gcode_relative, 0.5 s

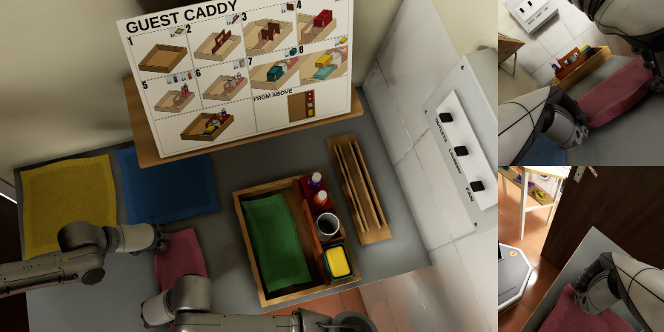R 430 119 869, 4 -9 -99, -36 93 -10, 0, tips 18 45 132, 24 62 135, 6 62 133, -11 59 132. L 597 182 869, 5 -15 -99, -35 92 -16, 0, tips 18 -45 132, 24 -62 135, 6 -62 134, -11 -59 132. Base. Camera 415 -76 2083, 34 3 -94, 11 -99 1

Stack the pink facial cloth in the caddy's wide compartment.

T1 G91 G1 X4.5 Y-10.5 Z48.8 A3.7 B1.6 C0.1 S0.0
T1 M100 (thumb) -0.1 1.9 -0.6
T1 M100 (index) 0.0 -1.2 -0.5
T2 G91 G1 X3.9 Y-11.0 Z49.5 A3.7 B1.2 C0.0 S0.0
T2 M100 (thumb) -0.1 -1.0 -0.6
T2 M100 (index) 0.0 1.1 -0.5
T2 M100 (middle) 0.3 1.1 0.4
T2 M100 (ring) 0.0 0.9 0.0
